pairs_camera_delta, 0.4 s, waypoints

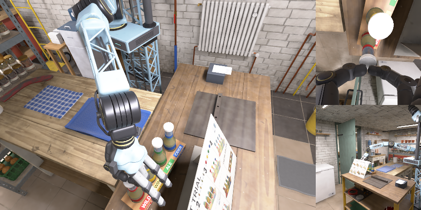R -94 245 555, -2 84 54, 93 21 -29, 1, tips 0 -15 157, 30 123 158, 0 9 158, -30 122 159. Base. Camera 776, -8 -67 -74

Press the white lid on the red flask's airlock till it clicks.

position x=+0 y=+5 z=+5 grip=+5 thumb thumb_x=+0 thumb_y=+0 thumb_z=+1 index index_x=+0 index_y=+2 index_z=-1 middle middle_x=+0 middle_y=+5 middle_z=+2 ring ring_x=+0 ring_y=+2 ring_z=-2 | base forward=+0 left=+0 turn_left=+0.0
